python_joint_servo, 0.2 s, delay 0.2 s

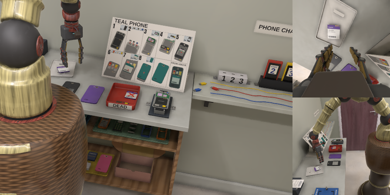R joints -10 38 31 72 0 38 -32, 677 118 85, 0 -1 -100, 68 -73 0, 64. Torso joints 373. Base. Camera -696 -459 831, 84 12 -53, 20 -98 9
arm.servo_j([-0.182, 0.672, 0.547, 1.257, -0.008, 0.661, -0.564])
arm.gripper.move(0.064)
torso.move(0.373)
base.move(0.000, 0.000, 0.000)

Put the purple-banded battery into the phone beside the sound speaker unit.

arm.servo_j([-0.261, 0.797, 0.505, 1.135, 0.003, 0.697, -0.381])
